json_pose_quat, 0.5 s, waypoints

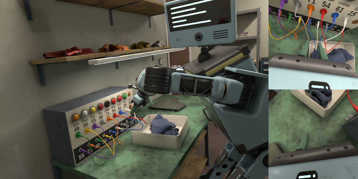R 417 -440 124, -29 49 -82, 86 51 0, 30. L 506 -33 211, 49 -29 -82, -50 -87 1, 30. Base. Camera 406 1022 560, 8 -98 -20, -99 -6 -10
{"right": {"position": [0.417, -0.440, 0.124], "rotation": [0.259, -0.471, -0.830, -0.146], "gripper": 0.030}, "left": {"position": [0.506, -0.033, 0.211], "rotation": [0.080, 0.922, -0.243, 0.289], "gripper": 0.030}, "base": [0.000, 0.000, 0.000]}

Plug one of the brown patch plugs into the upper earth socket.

{"right": {"position": [0.416, -0.440, 0.124]}, "left": {"position": [0.506, -0.034, 0.212], "rotation": [0.079, 0.922, -0.243, 0.289]}, "base": [-0.032, -0.043, 0.018]}
